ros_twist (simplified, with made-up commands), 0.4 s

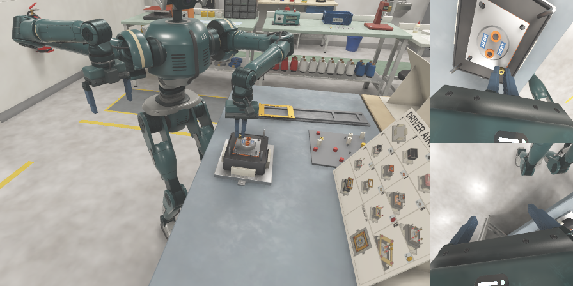R 250 -379 235, 0 0 -100, -18 98 0, 110. L 453 -17 89, 0 0 -100, -63 -77 0, 10. Base. Camera 1060 -592 604, -66 50 -56, 60 80 1

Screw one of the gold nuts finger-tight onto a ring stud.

right_twist: {linear: {x: 0.000, y: 0.000, z: 0.000}, angular: {x: 0.00, y: 0.00, z: 0.00}}
right_gripper: {position: 0.110}
left_twist: {linear: {x: -0.002, y: 0.000, z: 0.000}, angular: {x: 0.00, y: 0.00, z: -2.18}}
left_gripper: {position: 0.000}
cmd_vel: {linear: {x: 0.000, y: 0.000}, angular: {z: 0.000}}
